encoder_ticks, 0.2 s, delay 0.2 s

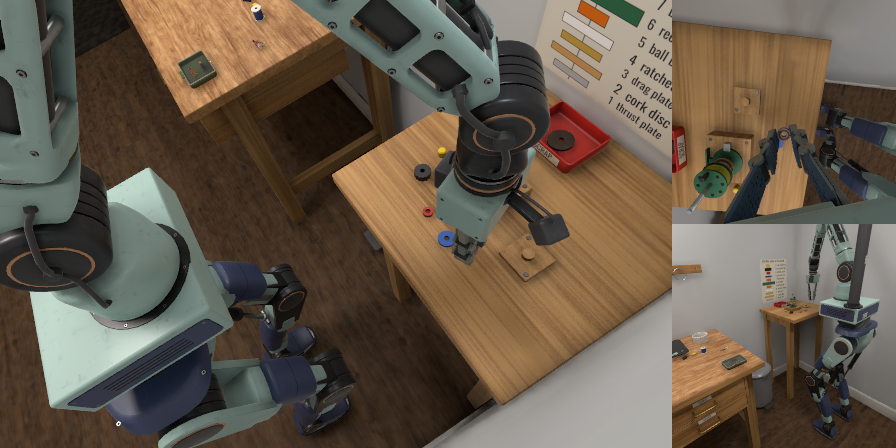R joints 9 29 -19 113 14 40 32, 435 -187 925, 0 0 -100, -93 -37 0, 21. Torso joints 380. Base. Camera 246 -355 1479, 8 48 -87, 85 -49 -19
2154,2382,1836,3334,2207,2499,2408,21,380,0,0,2048

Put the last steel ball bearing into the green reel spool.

2081,2332,1817,3248,2167,2636,2505,11,380,0,0,2048
